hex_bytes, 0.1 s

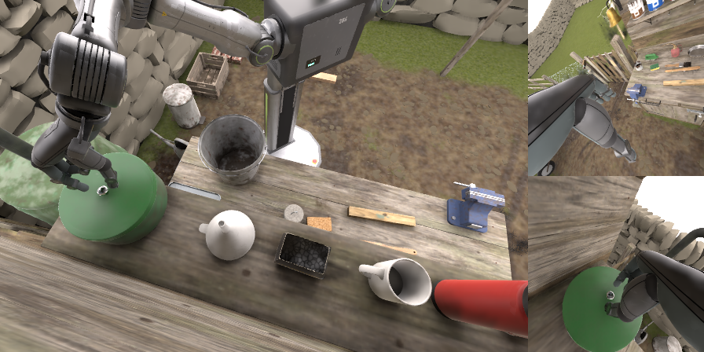R -338 440 172, 1 98 -21, -99 -2 -12, 23, tips 18 27 148, 18 84 149, 7 52 88, -12 48 79, -26 47 71. L 744 425 743, 0 100 0, -48 0 88, 114, tips 18 13 147, 25 -124 148, 5 -124 149, -15 -125 145, -33 -123 122. Camera 1109, 0 92 39, 100 1 0

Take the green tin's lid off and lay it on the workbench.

800801800800800800D1D8018258007F57EF8008008008008008008008008008008077FF7FE800800800000800800800800800800800800800800800800800800800
